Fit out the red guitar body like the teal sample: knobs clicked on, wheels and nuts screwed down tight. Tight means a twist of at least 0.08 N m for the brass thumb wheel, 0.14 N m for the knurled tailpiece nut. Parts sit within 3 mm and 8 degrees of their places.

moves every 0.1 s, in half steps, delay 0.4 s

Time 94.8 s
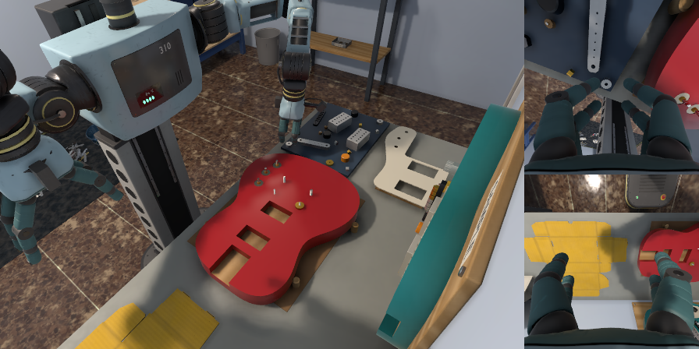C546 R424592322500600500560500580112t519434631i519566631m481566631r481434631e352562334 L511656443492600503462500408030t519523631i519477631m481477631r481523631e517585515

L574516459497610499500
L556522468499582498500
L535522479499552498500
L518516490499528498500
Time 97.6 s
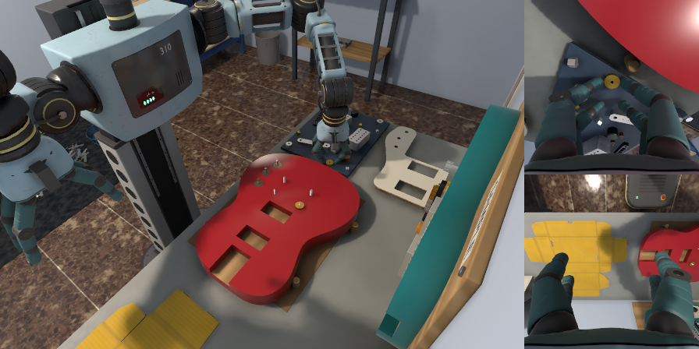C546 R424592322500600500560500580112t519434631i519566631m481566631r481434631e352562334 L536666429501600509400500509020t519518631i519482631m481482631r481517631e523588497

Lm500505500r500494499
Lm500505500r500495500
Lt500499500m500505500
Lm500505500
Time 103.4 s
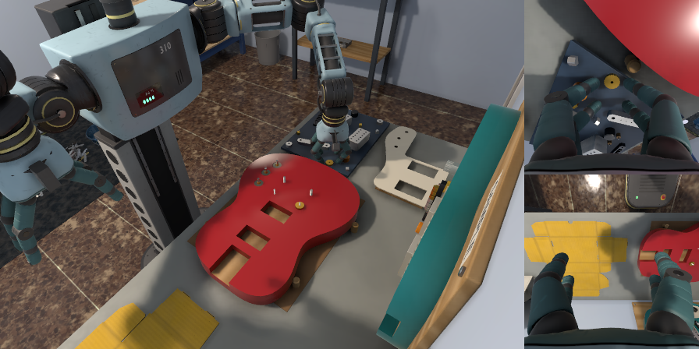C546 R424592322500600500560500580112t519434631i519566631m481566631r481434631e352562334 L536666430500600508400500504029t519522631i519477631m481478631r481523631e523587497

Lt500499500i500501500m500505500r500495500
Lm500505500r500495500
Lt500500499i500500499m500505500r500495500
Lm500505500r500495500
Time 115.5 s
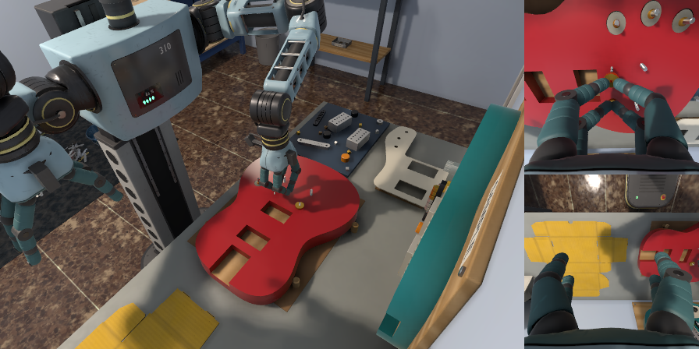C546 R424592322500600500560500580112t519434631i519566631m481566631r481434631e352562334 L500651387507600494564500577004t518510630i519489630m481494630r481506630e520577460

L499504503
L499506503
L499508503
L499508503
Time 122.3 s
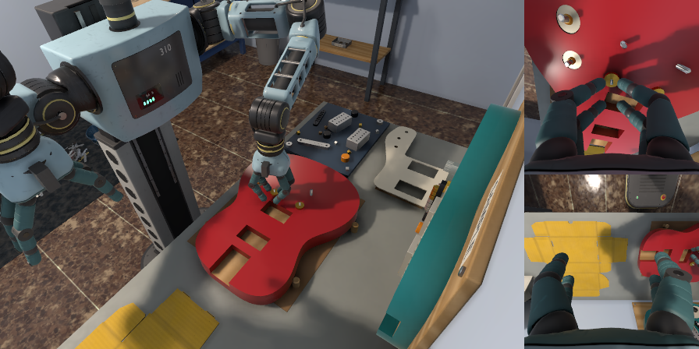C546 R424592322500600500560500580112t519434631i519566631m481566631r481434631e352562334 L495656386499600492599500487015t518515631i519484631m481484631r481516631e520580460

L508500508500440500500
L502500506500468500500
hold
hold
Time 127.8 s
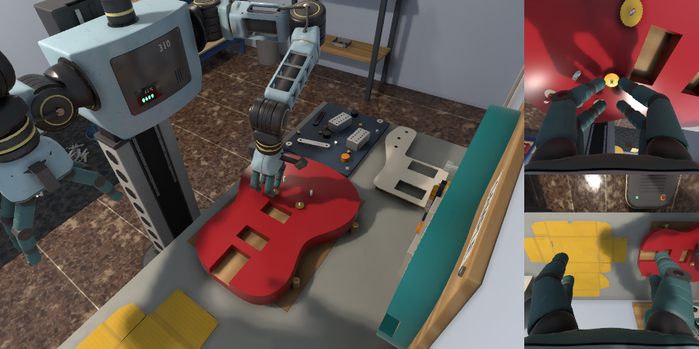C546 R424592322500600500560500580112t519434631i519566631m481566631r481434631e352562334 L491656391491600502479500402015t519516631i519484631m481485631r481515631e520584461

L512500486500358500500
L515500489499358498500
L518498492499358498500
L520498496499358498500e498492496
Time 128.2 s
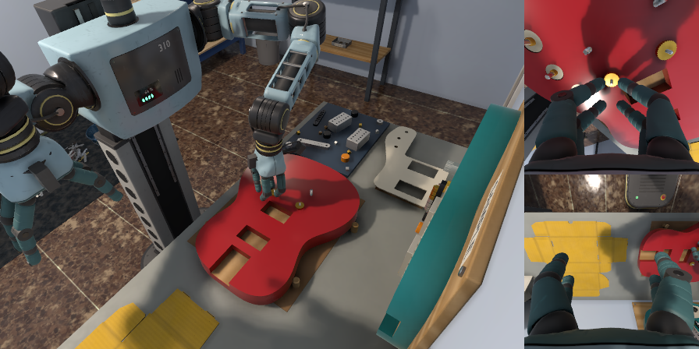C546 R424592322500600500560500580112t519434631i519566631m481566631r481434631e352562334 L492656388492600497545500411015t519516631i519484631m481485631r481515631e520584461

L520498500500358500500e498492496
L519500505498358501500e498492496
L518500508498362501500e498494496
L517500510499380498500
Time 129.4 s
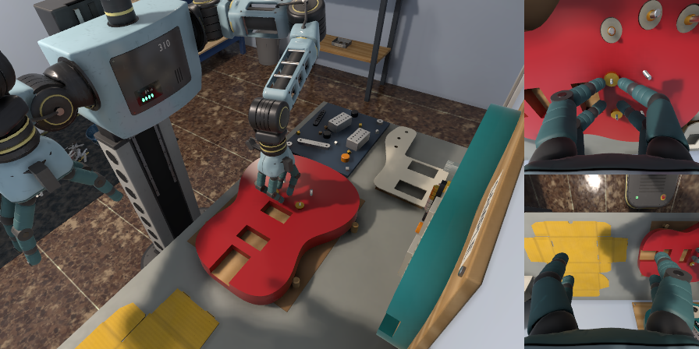C546 R424592322500600500560500580112t519434631i519566631m481566631r481434631e352562334 L499656387506600494570500571015t519516631i519484631m481485631r481515631e520581461

L499504503
L499506503t500495500i500504500m500505500r500495500
L501508502t500495500i500504500m500505500r500495500
L498508501500512500500t500495500i500504500m500505500r500495500
L495508498498532501500t500495500i500504500m500505500r500495500
L490508496498564501500t500497499i500501499m500501499r500499499
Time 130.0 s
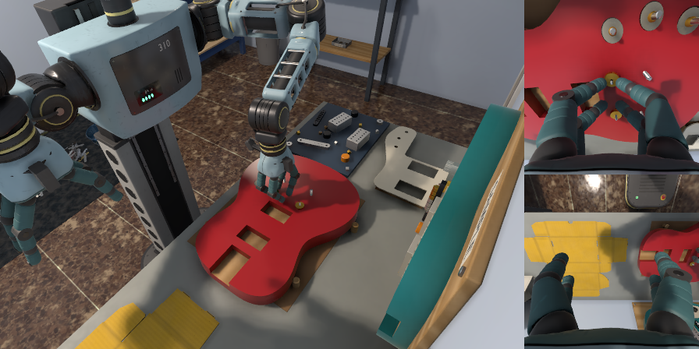C546 R424592322500600500560500580112t519434631i519566631m481566631r481434631e352562334 L499656387506600494570500572008t519511631i519487631m481488631r481512631e520582460

L487508495498598501500t500493496i500510495m500509495r500491495
L481508495498622501500t500487493i500518491m500517490r500483490
L478508498498636501500t500484492i500524488m500522487r500478487
L477506501498640501500i500524488
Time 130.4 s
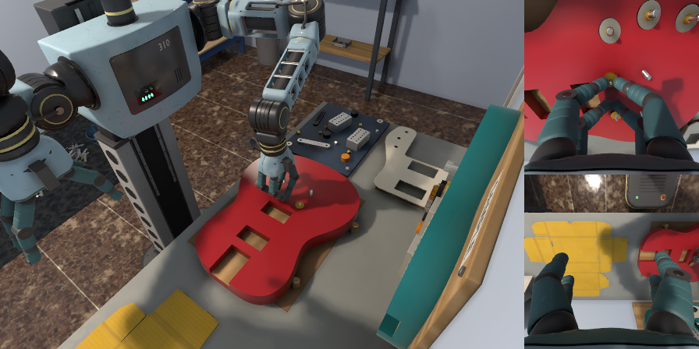C546 R423592322500600500560500580112t519434631i519566631m481566631r481434631e352562334 L499656387506600494574499568005t519510632i519489631m481493631r481507631e520582460

L476506506498642501500e499506498
L479506511500642500500e498506496
L480506515500644500500e499504498
L484506518498644501500e500506500
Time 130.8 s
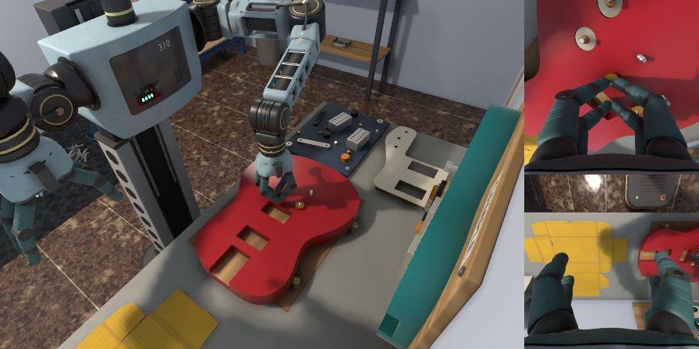C546 R423592322500600500560500580112t519434631i519566631m481566631r481434631e352562334 L497656386501600492599500516004t519509631i519489631m481495630r481505630e520583461

L485506521499644503500
L490506524499644503500
L493506525501644502500
L497506525501642502500
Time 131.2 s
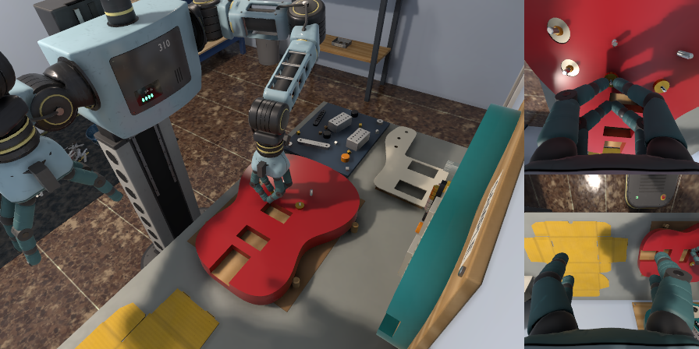C546 R423592322500600500560500580112t519434631i519566631m481566631r481434631e352562334 L493656387495600494576500435004t519509631i519489631m481495630r481505630e520583460

L502506525501642502500
L508506525501642502500
L512506523501644502500
L515506520501644502500
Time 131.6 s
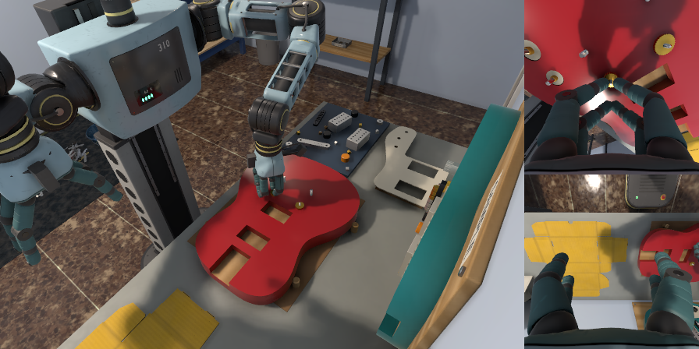C546 R423592322500600500560500580112t519434631i519566631m481566631r481434631e352562334 L491656390492600499508500400004t519509631i519489631m481495630r481505630e520584461

L518506516501644502500
L519506514501632502500e498498494
L517506510503610501500e498494494
L514506507502578499500
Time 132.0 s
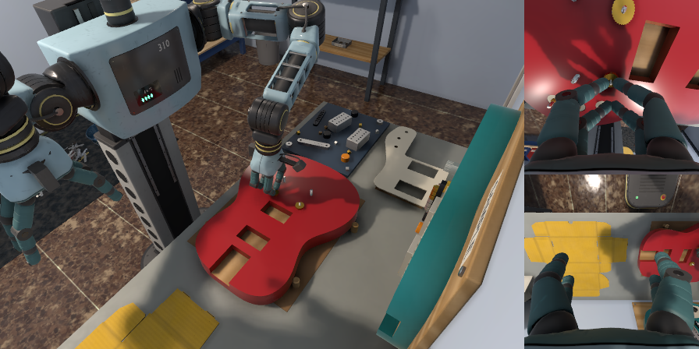C546 R423592322500600500560500580112t519434631i519566631m481566631r481434631e352561334 L492656393494600505436500424004t519509631i519489631m481495630r481505630e520584461

L509506505502546499500
hold
hold
hold
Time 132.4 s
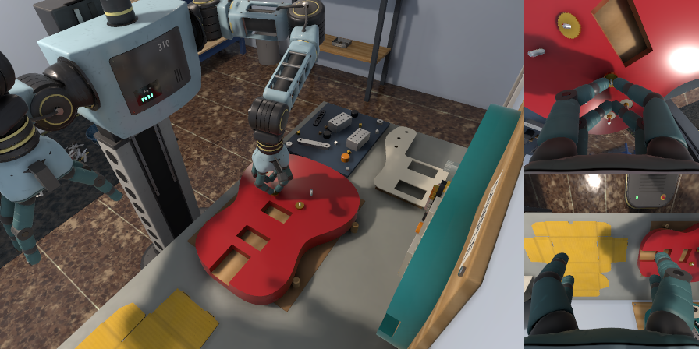C546 R423592322500600500560500580112t519434631i519566631m481566631r481434631e352561334 L494656395498600508403500476004t519509631i519489631m481495630r481505630e520584461

hold
L502504504i500523488
L502502504t500489495i500517492m500514493r500486493
L502500504t500499498i500505497m500500498r500500498
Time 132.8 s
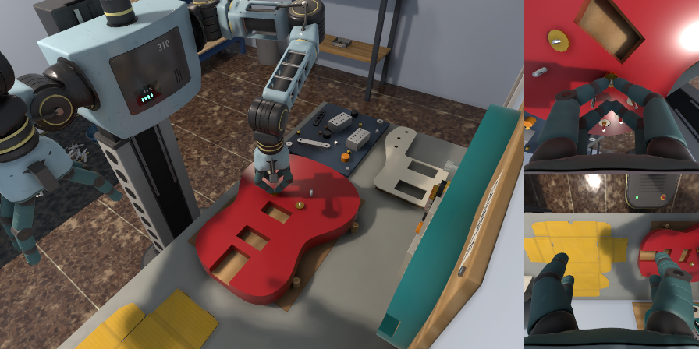C546 R423592322500600500560500580112t519434631i519566631m481566631r481434631e352561334 L495656395500600509400500496004t519509631i519489631m481495630r481505630e520583460

L502498504500496500500t500505500i500497500m500491501r500509501
L499496503500478500500t500506500i500495500m500490501r500510501
L493496503500454500500t500506501i500494501
L487496499500418500500i500497501r500504501
L483498496500390500500t500501500
L484500492500370500500
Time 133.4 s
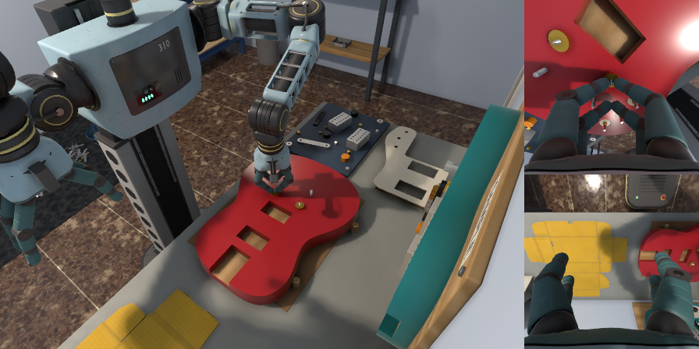C546 R424592322500600500560500580112t519434631i519566631m481566631r481434631e352561334 L496656395500600509400500496005t519511630i519490630m481492630r481508630e520583460

L485500489500362500500t500499500
L486500486500360500500e499500498
L489500485500358500500e499498498
L493500483500358500500e499496498
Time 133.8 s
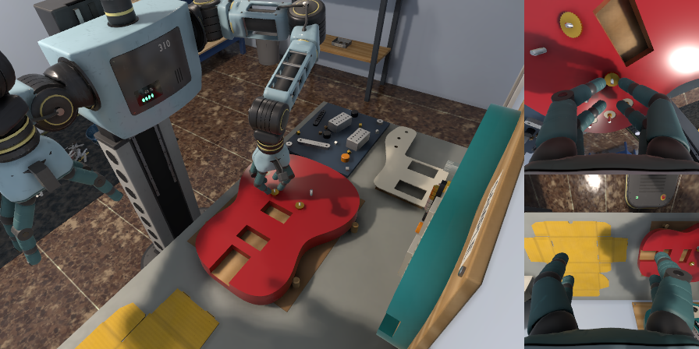C546 R423592322500600500560500580112t519434631i519566631m481566631r481434631e352562334 L494656394496600508412500453016t519516631i519484631m481484631r481515631e520584461

L497500482500358500500e499498498
L501498482499358498500e500496500
L506498482499358498500e499496498
L509498485499358498500e499496498
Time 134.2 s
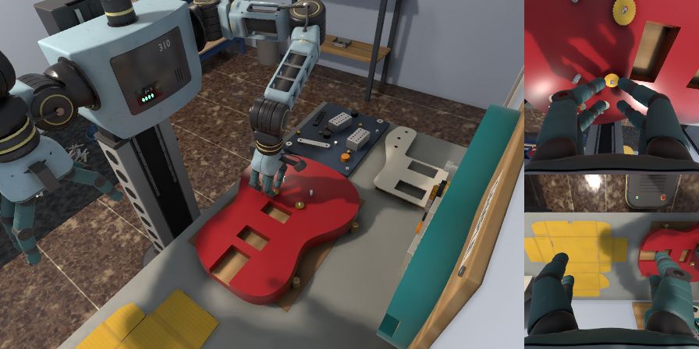C546 R424592322500600500560500580112t519434631i519566631m481566631r481434631e352562334 L492656392492600503469501405015t519515631i519484631m481484631r481516631e520584461

L512500486500358500500e499496498
L515500489498358501500e499494498
L518500492498358501500
L520498496500358500500
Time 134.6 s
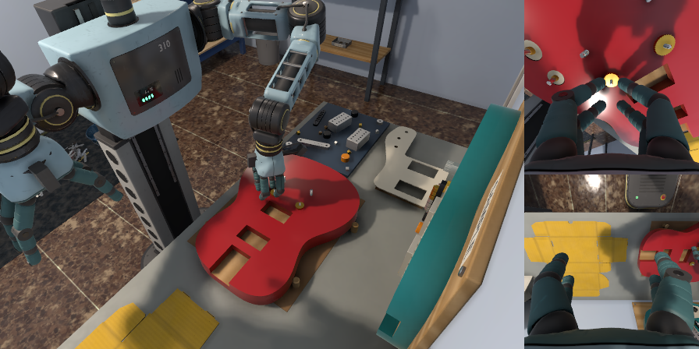C546 R424592322500600500560500580112t519434631i519566631m481566631r481434631e352562334 L492656389492600497536500407015t519515631i519484631m481484631r481516631e520583461

L520498500500358500500
L519498505500358500500
L518500508499362498500
L515500511499380498500e498494494
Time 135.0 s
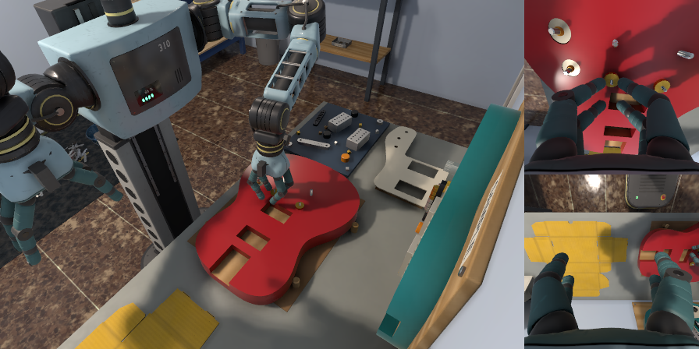C546 R424592322500600500560500580112t519434631i519566631m481566631r481434631e352562334 L494656386496600492591500459015t519515631i519484631m481484631r481516631e520582461

L513500510499404498500e498494494
L508500508500440500500e498496494
L504498505500468500500e498500496
hold
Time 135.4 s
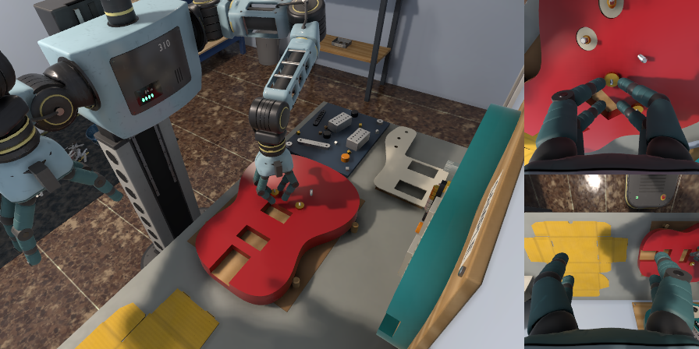C546 R424592322500600500560500580112t519434631i519566631m481566631r481434631e352562334 L498656386504600492590500543015t519515631i519484631m481484631r481516631e520581460

L499498503
hold
hold
L499502503t500496500i500505500m500505500r500495500
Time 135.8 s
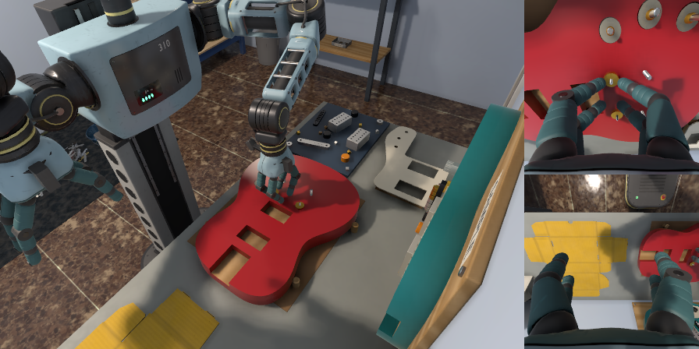C546 R424592322500600500560500580112t519434631i519566631m481566631r481434631e352562334 L499656387506600494570499571015t519515631i519484631m481484631r481516631e520581460

L499504503
L499506503t500495500i500505500r500494500
L499506503500504500500t500495500i500506500m500505500r500494500
L498506501500522500500t500495500m500505500r500494500
L496506500500546500500t500494500i500507499m500505500r500495500
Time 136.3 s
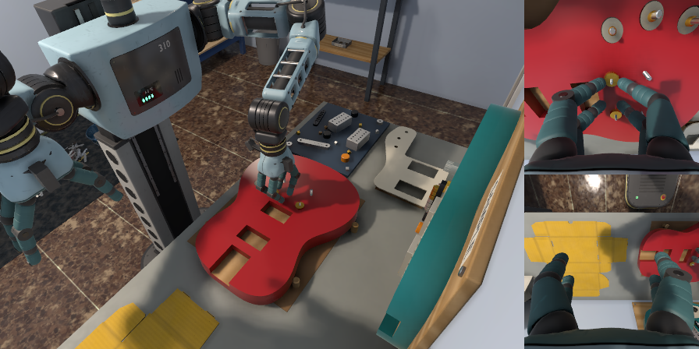C546 R424592322500600500560500580112t519434631i519566631m481566631r481434631e352562334 L499656387507600494570499572011t519513631i519486631m481486631r481514631e520581460

L490506498500582500500t500499500i500508499m500505500
L485508495498610501500t500494497i500511495m500507496r500492496
L481508497498630501500t500488493i500519490m500516491r500483490
L481508501498640501500t500483491i500525485m500522486r500477485e500504500
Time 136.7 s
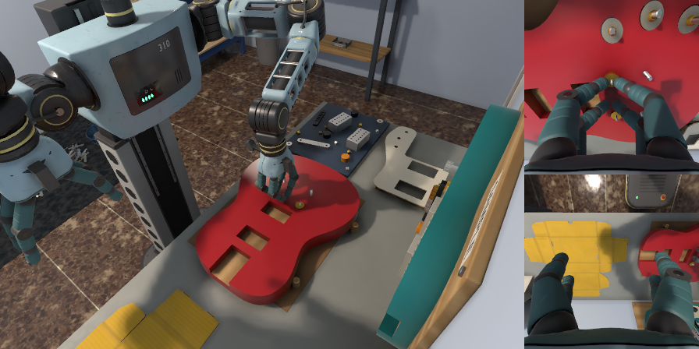C546 R423592322500600500560500580112t519434631i519566631m481566631r481434631e352562334 L499656387506600494574499568005t519510632i519488632m481492631r481507631e520581460

L480506504500642500500
L480506508500644500500m500521488r500479487
L481506512500644500500
L483506516498644501500
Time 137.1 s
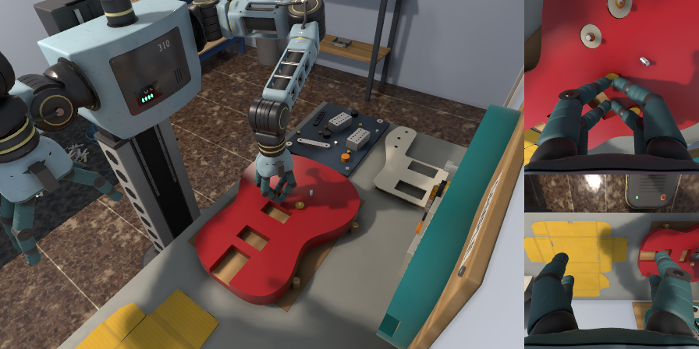C546 R423592322500600500560500580112t519434631i519566631m481566631r481434631e352562334 L496656386501600492599500517004t519510631i519491632m481494630r481505631e520582461

L486506519498644501500
L490506522499644503500
L494506522499644503500
L497506523501642502500
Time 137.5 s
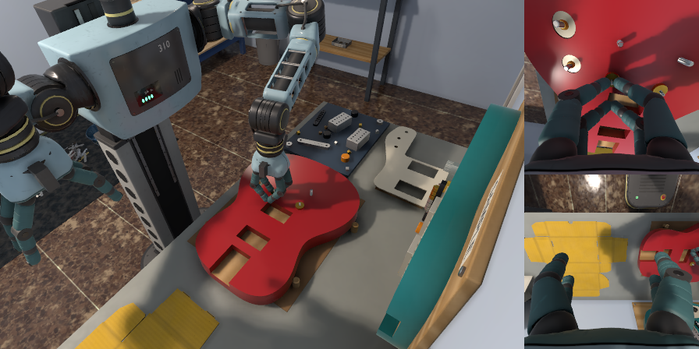C546 R423592322500600500560500580112t519434631i519566631m481566631r481434631e352562334 L493656387496600493587500451004t519510631i519490632m481494630r481504630e520582460

L501506523500642500500e499502498
L506506524500644500500e499500498
L509506522499644503500e499498498
L513506521501644502500
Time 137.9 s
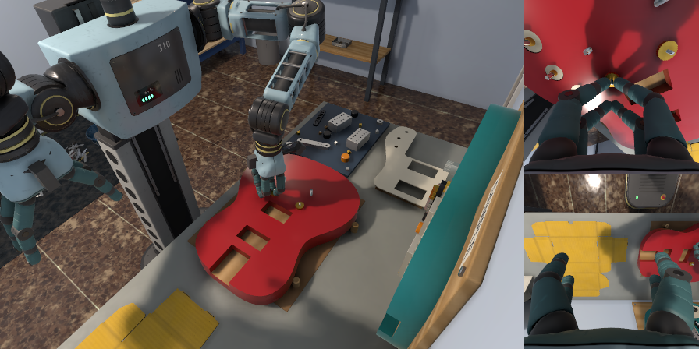C546 R423592322500600500560500580112t519434631i519566631m481566631r481434631e352562334 L491656390492600499518500402004t519510631i519490632m481494630r481504630e520584461

L516506517501644502500
L519506514501640502500
L517506510501622502500
L514506507501598502500
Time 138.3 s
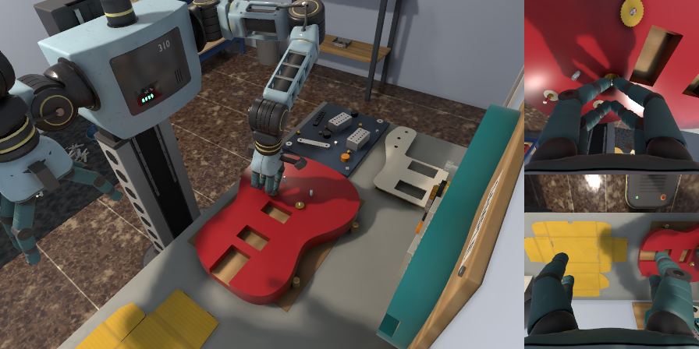C546 R423592322500600500560500580112t519434631i519566631m481566631r481434631e352562334 L492656393494600505444500417004t519510631i519490632m481494630r481504630e520583461

L509506505501562502500
hold
L502506504
L502506504502504499500
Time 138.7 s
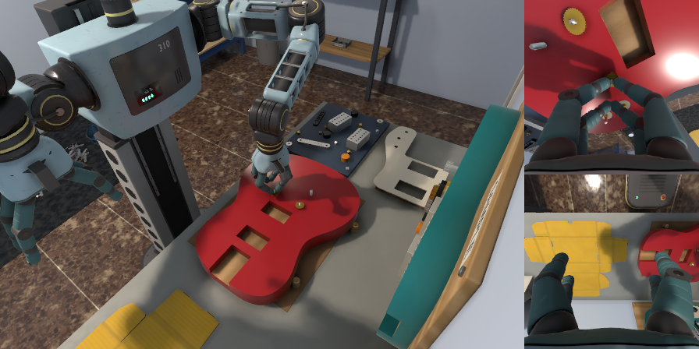C546 R423592322500600500560500580112t519434631i519566631m481566631r481434631e352562334 L495656395498600508403500476004t519510631i519490632m481494630r481504630e520583461

hold
hold
L500504504t500485493i500522488m500518490r500481489
L500502504t500493496i500512494m500508495r500493495
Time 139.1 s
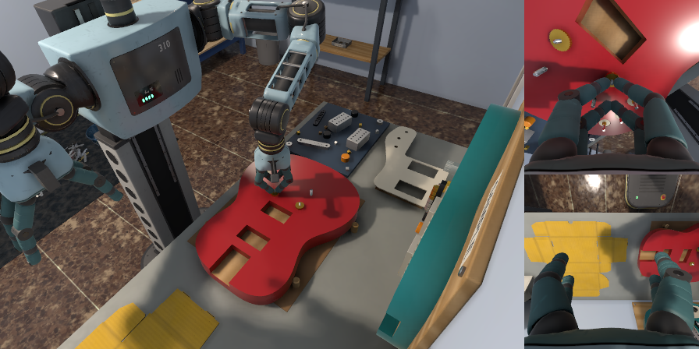C546 R423592322500600500560500580112t519434631i519566631m481566631r481434631e352562334 L496656395500600508400500495004t519510631i519490631m481494630r481504630e520583461

L500498504t500502499i500499498m500495499r500506499
L500496504500498500500t500505500i500494500m500491501r500511501
L497496503500480500500t499506500i500493500
L492496501500454500500
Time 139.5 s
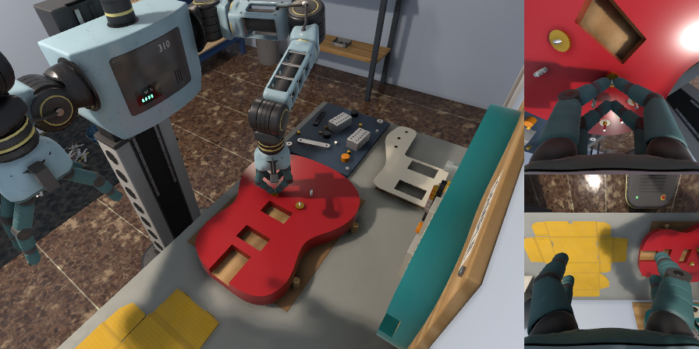C546 R423592322500600500560500580112t519434631i519566631m481566631r481434631e352562334 L496656395500600509400500496004t519510631i519490631m481494630r481505630e520583460

L487498499500418500500t500501500i500498500
L483498496500390500500r500501500
L484500494500370500500m500499500e499500498
L485500489500362500500e500498500
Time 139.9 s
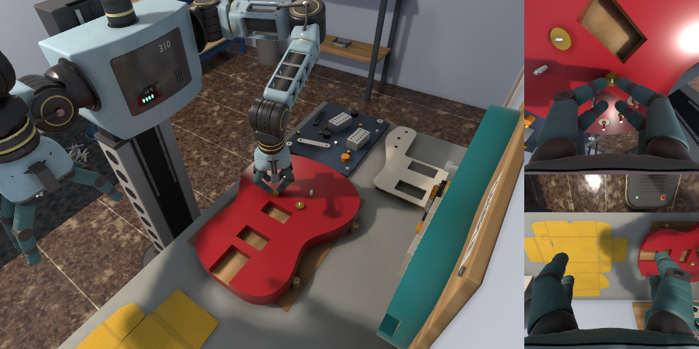C546 R423592322500600500560500580112t519434631i519566631m481566631r481434631e352562334 L495656395499600509401500487015t518516631i519485631m481486631r481515631e520583461

L488500486500360500500e500498500
L489500485500358500500e500498500
L493500483500358500500
L498498484499358498500
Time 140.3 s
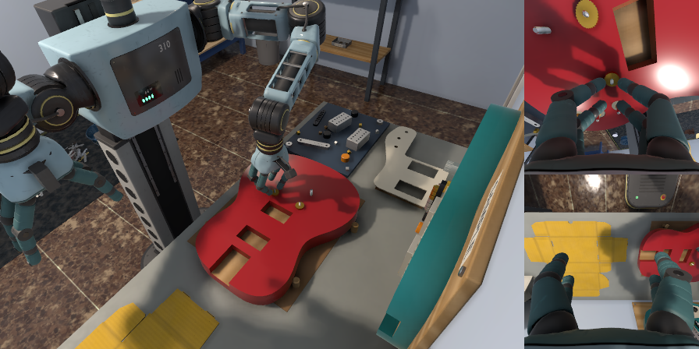C546 R424592322500600500560500580112t519434631i519566631m481566631r481434631e352562334 L493656394494600507428500430015t519515631i519484631m481485631r481515631e520583461

L501498482499358498500
L506498482499358498500
L509500485500358500500
L512500486498358501500
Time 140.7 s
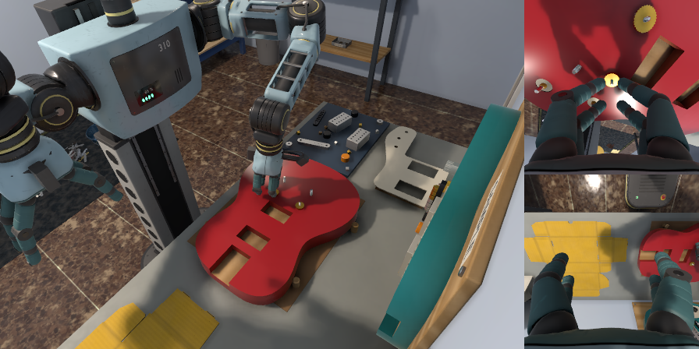C546 R424592322500600500560500580112t519434631i519566631m481566631r481434631e352562334 L491656391491600502488501401015t519515631i519484631m481485631r481515631e520583461

L515500489500358500500
L517498493500358500500e498490494
L520498496500358500500e498488496
L520498500499358498500e498488494
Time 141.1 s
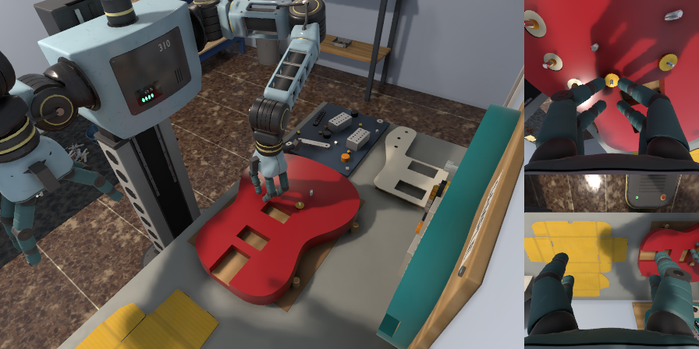C546 R424592322500600500560500580112t519434631i519566631m481566631r481434631e352562334 L493656387494600495569500428015t519515631i519484631m481485631r481515631e520583461

L519500505499358498500e498492496
L518500508499362498500e498494494
L516500508500380500500e498496494
L512498508498404501500e498498494
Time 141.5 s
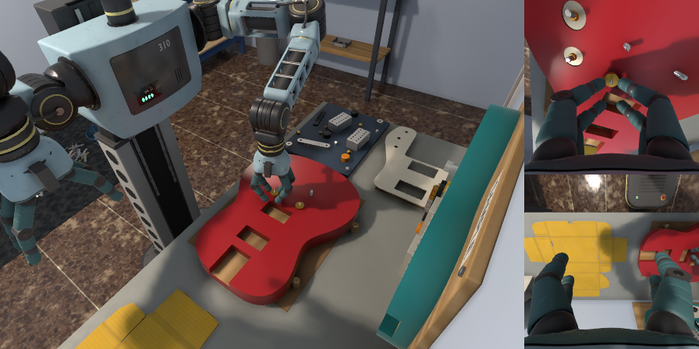C546 R424592322500600500560500580112t519434631i519566631m481566631r481434631e352562334 L496656386500600492600500497015t519515631i519484631m481485631r481515631e520581461

L508498508500440500500e498498496
L502500506500468500500
hold
hold
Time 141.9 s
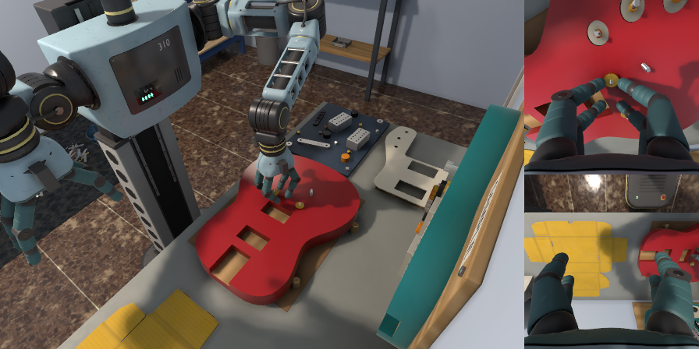C546 R424592322500600500560500580112t519434631i519566631m481566631r481434631e352561334 L499656387505600494579500561015t519515631i519484631m481485631r481515631e520580460

hold
hold
L500502504t500496500i500504500m500505500r500495500
L500504504
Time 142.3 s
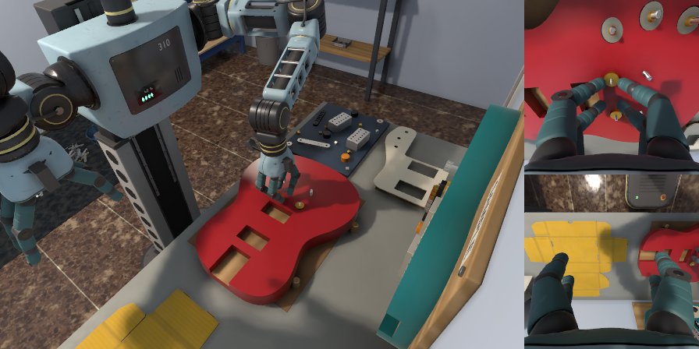C546 R424592322500600500560500580112t519434631i519566631m481566631r481434631e352561334 L499656387506600495570500572015t519515631i519484631m481485631r481515631e520580460

L499508503t500496500i500504500m500505500r500495500
L499508503499504498500t500496500i500504500m500505500r500495500
L498508501499522498500t500496500i500504500m500505500r500495500
L495508498500546500500t500495500i500505500m500505500r500495500
L490508496500582500500t500495500m500504500r500496500
L485510495500610500500t500494500i500506500
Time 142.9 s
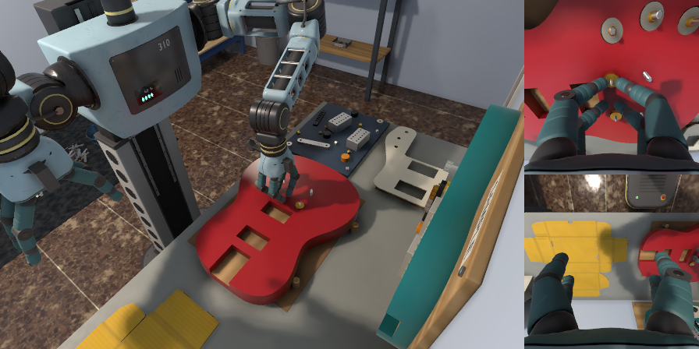C546 R423592322500600500560500580112t519434631i519566631m481566631r481434631e352561334 L499657387506600494570500572008t519512631i519488631m481489631r481511631e520580460

L481510497498630501500t500494499i500507499
L478510500498640501500i500507499
L478512505498642501500t500493497i500510496m500509496r500490496
L480512508498644501500t500483491i500524487m500523486r500476486
